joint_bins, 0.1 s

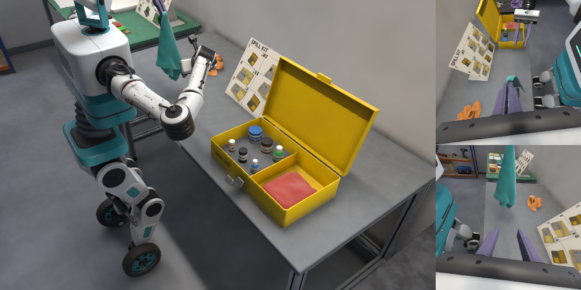R joints 79 85 -66 131 124 -57 -35, 365 -158 276, 19 74 -64, 97 -25 0, 50. L joints 110 54 -68 101 126 -91 -19, 409 142 422, 10 -56 -82, -98 -17 0, 4. Torso joints 362. Base. Camera -256 -1285 994, 42 63 -65, 83 -56 -1

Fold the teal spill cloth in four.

128 128 128 128 128 128 128 100 128 128 128 128 128 128 128 0 128 128 128 128
